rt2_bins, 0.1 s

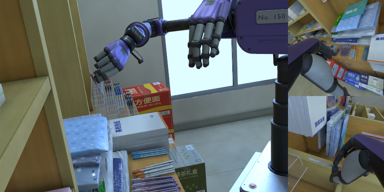R 827 -721 1065, 63 -62 -47, 70 71 0, 0, tips 29 67 196, 33 94 199, 11 79 109, -18 75 98, -39 73 89. L 750 -145 1180, 0 0 -100, -100 0 0, 168, tips 26 19 216, 37 -182 218, 7 -183 219, -22 -184 213, -49 -181 180. Camera 1871 400 1451, -75 -59 -32, -58 80 -12

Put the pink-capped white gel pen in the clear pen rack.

0 125 119 126 129 130 128 255 127 126 129 127 130 129 128 128 128 128 128 128 128 128 128 128 128 128 128 128 128 0 128 128 128 128 128 128 128 128 128 128 128 128 128 128 128
